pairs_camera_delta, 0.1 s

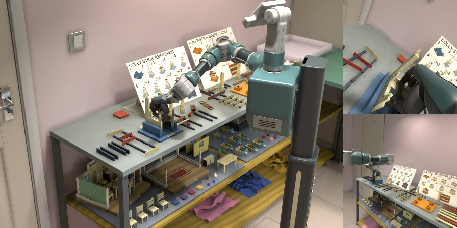R -59 15 2190, -13 85 52, -74 -43 52, 0, tips 19 35 106, 19 56 108, 7 45 64, -10 42 58, -22 41 52. Base. Camera 1037, 1 -90 -43

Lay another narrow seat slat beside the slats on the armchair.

position x=+2 y=+2 z=-1 grip=-1 thumb thumb_x=+0 thumb_y=+4 thumb_z=-2 index index_x=+0 index_y=-5 index_z=-1 ring ring_x=+0 ring_y=+0 ring_z=+0 little little_x=+1 little_y=+0 little_z=+0
